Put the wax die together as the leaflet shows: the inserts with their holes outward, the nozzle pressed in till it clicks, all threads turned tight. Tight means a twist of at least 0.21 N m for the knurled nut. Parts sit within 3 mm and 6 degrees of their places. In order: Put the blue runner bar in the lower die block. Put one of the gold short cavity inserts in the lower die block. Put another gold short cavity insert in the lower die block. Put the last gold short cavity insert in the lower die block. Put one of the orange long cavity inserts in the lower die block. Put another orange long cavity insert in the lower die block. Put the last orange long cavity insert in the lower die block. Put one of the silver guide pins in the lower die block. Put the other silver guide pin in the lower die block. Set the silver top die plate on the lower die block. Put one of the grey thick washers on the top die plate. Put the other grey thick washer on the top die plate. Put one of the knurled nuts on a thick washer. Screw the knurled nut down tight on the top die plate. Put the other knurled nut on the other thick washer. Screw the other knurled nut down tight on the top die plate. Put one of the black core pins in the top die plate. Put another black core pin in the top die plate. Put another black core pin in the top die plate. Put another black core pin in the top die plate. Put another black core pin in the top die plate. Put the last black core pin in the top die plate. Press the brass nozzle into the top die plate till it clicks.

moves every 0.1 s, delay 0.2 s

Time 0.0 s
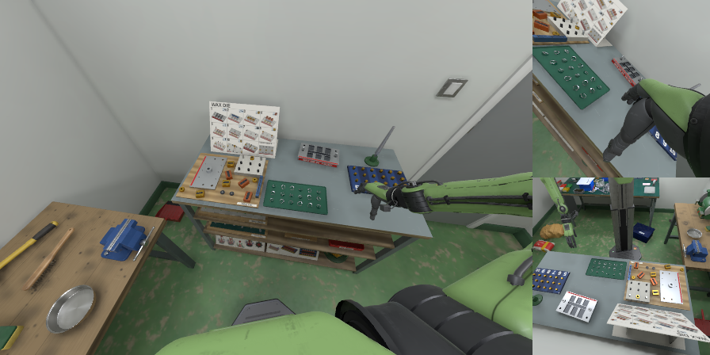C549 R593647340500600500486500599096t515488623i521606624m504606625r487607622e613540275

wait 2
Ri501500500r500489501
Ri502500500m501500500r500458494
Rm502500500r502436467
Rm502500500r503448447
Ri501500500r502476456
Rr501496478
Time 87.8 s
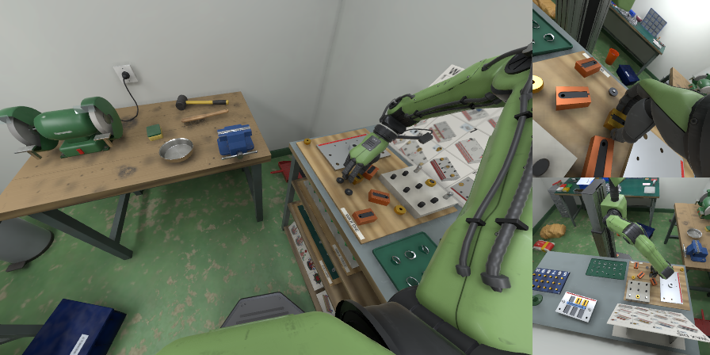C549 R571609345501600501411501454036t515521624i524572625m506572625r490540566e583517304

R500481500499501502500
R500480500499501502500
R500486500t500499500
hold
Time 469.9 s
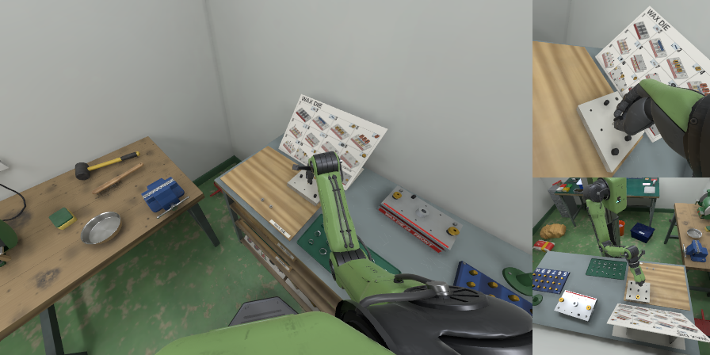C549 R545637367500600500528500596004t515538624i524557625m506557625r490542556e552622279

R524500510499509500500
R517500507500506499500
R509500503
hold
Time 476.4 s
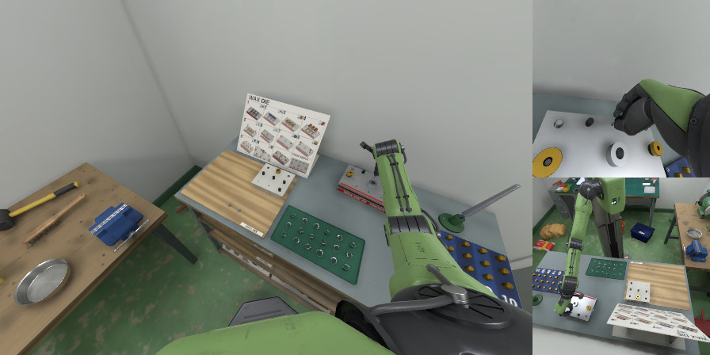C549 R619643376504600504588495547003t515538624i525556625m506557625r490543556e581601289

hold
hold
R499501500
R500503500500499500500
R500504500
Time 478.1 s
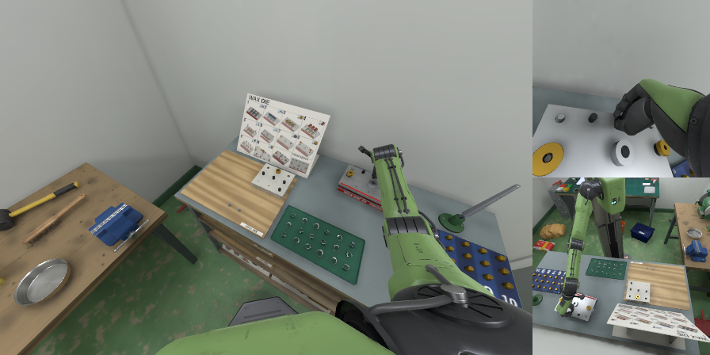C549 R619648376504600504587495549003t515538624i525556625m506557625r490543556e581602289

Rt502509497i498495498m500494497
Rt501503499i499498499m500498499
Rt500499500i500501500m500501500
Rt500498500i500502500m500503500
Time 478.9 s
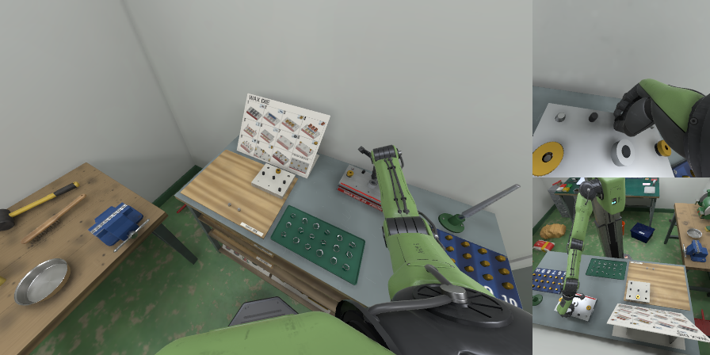C549 R620648377504600504587495549009t515536624i524559625m507560625r490543556e581602289

Rt500493500i499503500r500499505
Rr500499506
hold
Rt500498501r500499504
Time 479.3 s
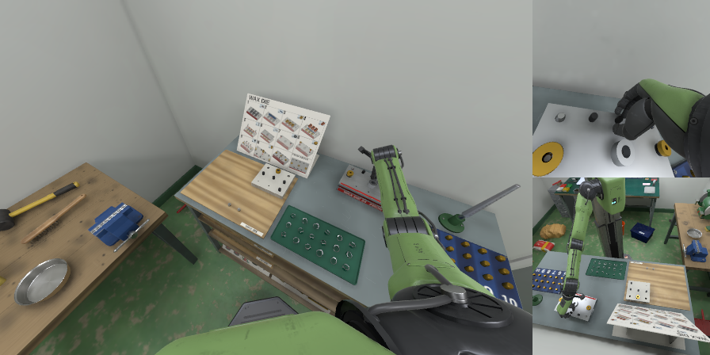C549 R620648377504600504587495549020t515529624i524564625m507564625r490542561e581602289

hold
hold
R499493500500500499500t500499501
R498485500
R489479500499498499500t500501500
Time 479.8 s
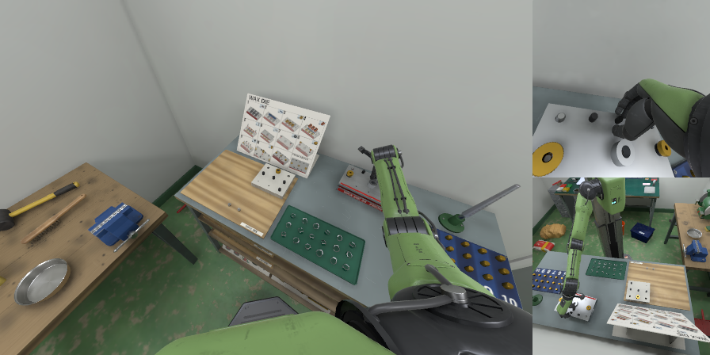C549 R619648377504600504587495549021t515528624i524564625m507564625r490540566e581602289

R477481500498495499500t500503499
R461488500496490500500
R451495498495487500500
R446499496495484500500
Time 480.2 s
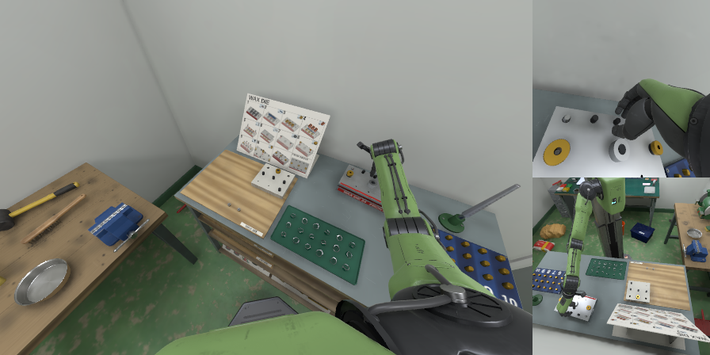C549 R613641377505600503585494553020t515529624i524564625m507564625r490540566e580603288

R445499494496484500500
R445499492496483500500
R445499491497483501500
R445500492497482501500
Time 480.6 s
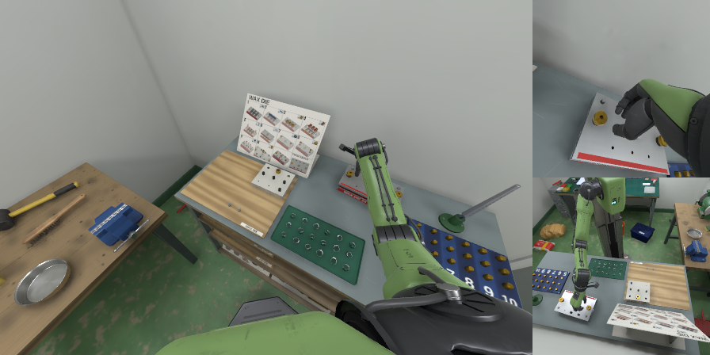C549 R592640374505600497571498570019t515530624i524564625m507564625r490540566e573610285

R445499493498482501500
R445498493499483502500
R445497493500484503500
R444497494501484503500
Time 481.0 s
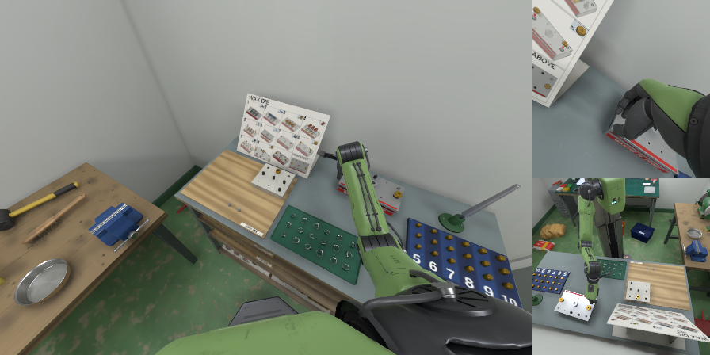C549 R570639371505600496551501586019t515530624i524564625m507564625r490540566e564617283

R445496495501484504500
R445496495502484504500
R445496494502483504500
R445499493502483503500
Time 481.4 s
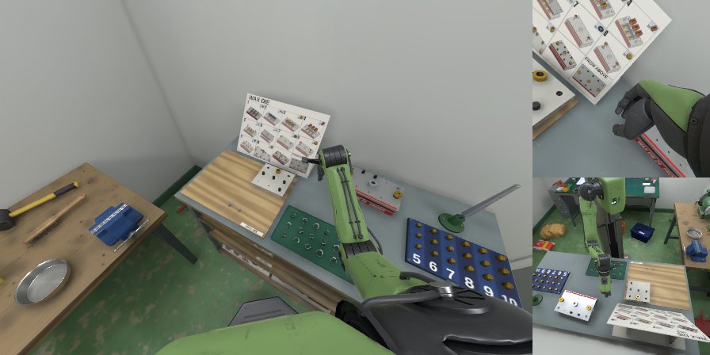C549 R548638369502600498530502595019t515530624i524564625m507564625r490540566e552621281

R446503493501482503500
R450510493501482502500
R456516494501483500500
R465520494500485499500
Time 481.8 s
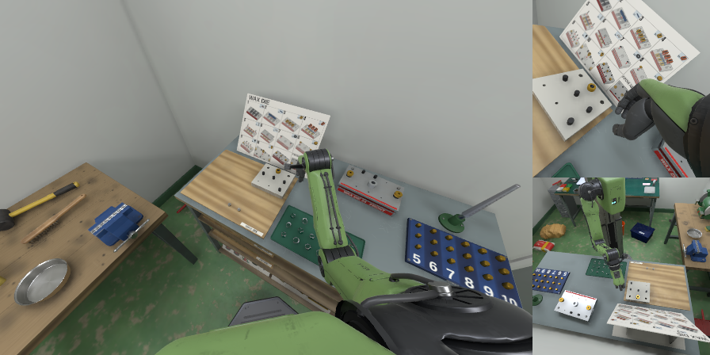C549 R526638367498600500506500600019t515530624i524564625m507564625r490540566e538625278

R474520495500488499500
R482517495500491499500
R487513496500494499500
R493506498
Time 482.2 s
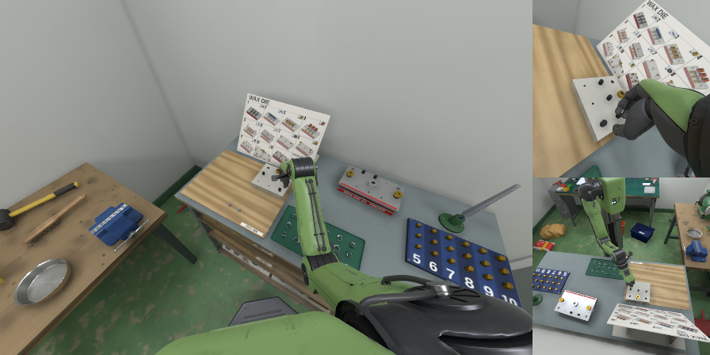C549 R514646364499600500486500599019t515530624i524564625m507564625r490540566e530626274

R497503499500499500500
hold
R500500500
R500500500t500499500i500501500m500501500
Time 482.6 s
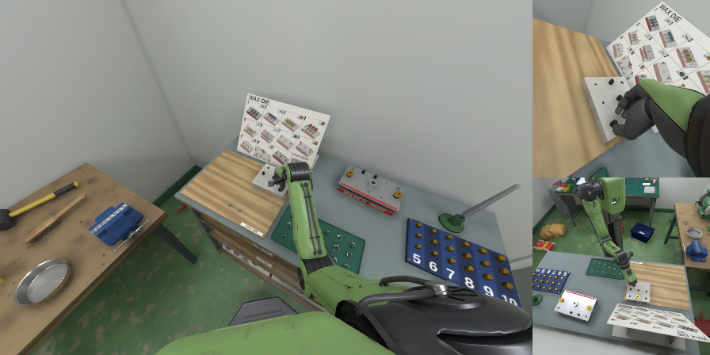C549 R511648364500600500482500598019t515530624i524564625m507564625r490540566e529627273

R500505500
R500510500
R500512500
R500510500
R500506500
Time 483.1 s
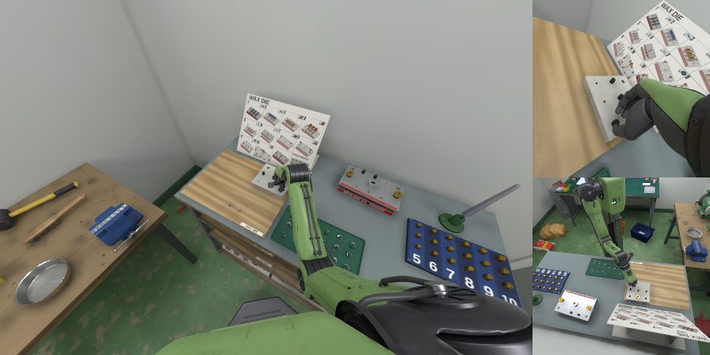C549 R511651364500600500482500598021t515529624i524565625m507565625r490540566e529627272

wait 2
Rt500503500i500497500m500497500
Rt500504500i500496500m500496500
Ri500496500m500496500
Rt500503500i500496500m500496500
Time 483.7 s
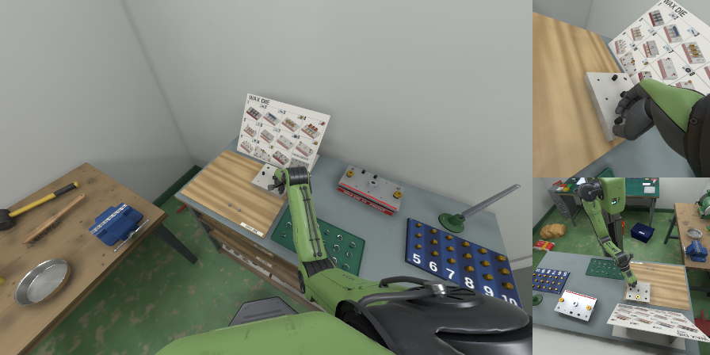C549 R511653364500600500482500598019t515530624i524564625m507564625r490540566e529627272

Rt500503500i500496500m500496500
Rt500503500i500496500m500496500
Rt500503500i500496500m500496500
Rt500501500i500495500m500495500
